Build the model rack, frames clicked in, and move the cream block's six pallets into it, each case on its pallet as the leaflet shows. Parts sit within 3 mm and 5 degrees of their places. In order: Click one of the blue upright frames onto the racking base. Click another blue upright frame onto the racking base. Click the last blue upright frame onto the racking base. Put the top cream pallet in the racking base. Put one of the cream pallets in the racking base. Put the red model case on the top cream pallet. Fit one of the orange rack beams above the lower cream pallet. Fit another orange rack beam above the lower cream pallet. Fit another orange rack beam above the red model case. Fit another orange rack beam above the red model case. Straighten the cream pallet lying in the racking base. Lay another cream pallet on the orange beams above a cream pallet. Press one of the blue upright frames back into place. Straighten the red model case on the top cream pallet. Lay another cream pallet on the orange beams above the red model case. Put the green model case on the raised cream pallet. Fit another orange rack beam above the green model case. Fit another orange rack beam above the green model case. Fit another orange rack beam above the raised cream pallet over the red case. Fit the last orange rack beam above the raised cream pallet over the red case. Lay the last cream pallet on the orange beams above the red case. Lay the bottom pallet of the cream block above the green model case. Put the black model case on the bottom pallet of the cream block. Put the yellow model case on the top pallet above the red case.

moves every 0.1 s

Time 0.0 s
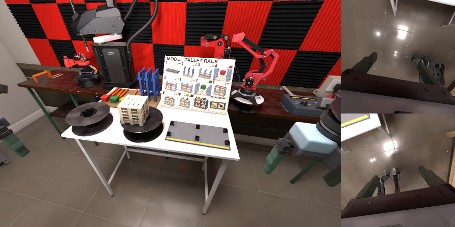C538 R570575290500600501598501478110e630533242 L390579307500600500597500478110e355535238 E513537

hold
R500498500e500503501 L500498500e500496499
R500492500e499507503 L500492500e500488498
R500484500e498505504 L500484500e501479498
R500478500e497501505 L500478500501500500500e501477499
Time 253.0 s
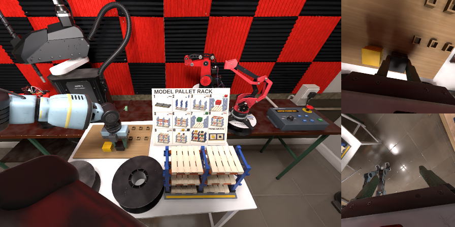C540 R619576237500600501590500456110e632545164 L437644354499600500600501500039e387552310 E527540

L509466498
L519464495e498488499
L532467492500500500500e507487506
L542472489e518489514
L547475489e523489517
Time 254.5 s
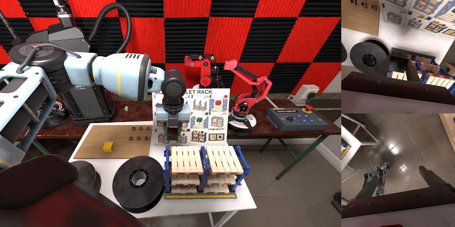C540 R619577238500600501590500456110e633546165 L505602336499600501600501501039e427533327 E527540

L547484480
L547484478e545490499
L547485477e545489496
L547488475e544493494
L546489474e545494491
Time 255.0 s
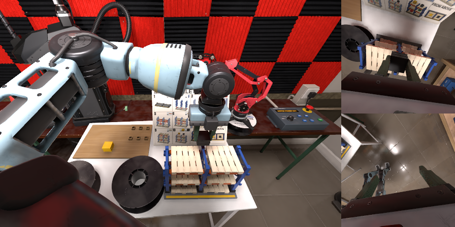C540 R619576237500600501590500456110e632545165 L530594323498600501600502501039e451528326 E527540

L543493475e543495489
L539497477
L528509483
L517517490
L506521497
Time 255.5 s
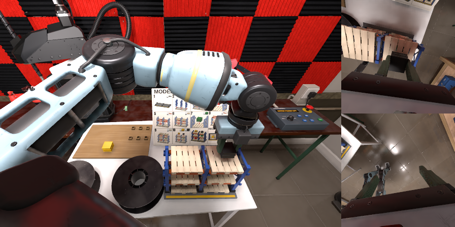C540 R619576237500600501590500456110e632545164 L546597314499600501600501501039e470529322 E527540

L501516500
L500508500
L500502500
hold
hold
L500500500500499500500
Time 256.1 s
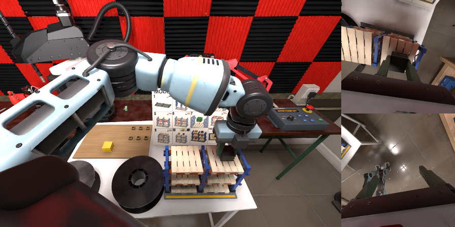C540 R619576237500600501590500456110e632545164 L546600314499600501600501501039e470531322 E527540

L500500500
hold
hold
L500504500
L499508500
L499509500500499501500
